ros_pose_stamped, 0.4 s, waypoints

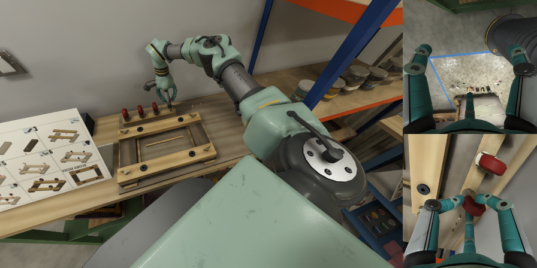R 643 -335 108, 0 0 -100, 86 -50 0, 25, tips 0 -20 146, 18 10 147, -18 9 146. L 347 396 281, 0 0 -100, 0 -100 0, 142, tips 0 82 147, 71 -41 147, -71 -41 147. Base. Head -42 52. Camera 81 -50 604, 45 -42 -79, -68 -74 0
right_pose: {position: {x: 0.6426, y: -0.3348, z: 0.1075}, orientation: {x: -0.867, y: -0.498, z: -0.001, w: 0.001}}
right_gripper: {position: 0.0250}
right_thumb: {thumb_x: 0.0000, thumb_y: -0.0200, thumb_z: 0.1458}
right_index: {index_x: 0.0185, index_y: 0.0097, index_z: 0.1467}
right_middle: {middle_x: -0.0184, middle_y: 0.0094, middle_z: 0.1464}
left_pose: {position: {x: 0.3466, y: 0.3961, z: 0.2813}, orientation: {x: 1.000, y: 0.000, z: -0.001, w: 0.001}}
left_gripper: {position: 0.1421}
left_thumb: {thumb_x: 0.0000, thumb_y: 0.0820, thumb_z: 0.1466}
left_index: {index_x: 0.0711, index_y: -0.0411, index_z: 0.1465}
left_middle: {middle_x: -0.0711, middle_y: -0.0410, middle_z: 0.1465}
base: {forward: 0.0000, left: 0.0000, turn_left: 0.000}
head: {pan: -0.741, tilt: 0.908}

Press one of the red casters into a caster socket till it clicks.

right_pose: {position: {x: 0.6400, y: -0.3339, z: 0.1131}, orientation: {x: -0.871, y: -0.491, z: 0.000, w: 0.002}}
right_gripper: {position: 0.0096}
right_thumb: {thumb_x: 0.0000, thumb_y: -0.0090, thumb_z: 0.1408}
right_index: {index_x: 0.0010, index_y: 0.0021, index_z: 0.1382}
right_middle: {middle_x: -0.0005, middle_y: 0.0018, middle_z: 0.1379}
left_pose: {position: {x: 0.3470, y: 0.3960, z: 0.2811}, orientation: {x: 1.000, y: 0.000, z: -0.001, w: 0.000}}
base: {forward: -0.0002, left: 0.0000, turn_left: 0.000}
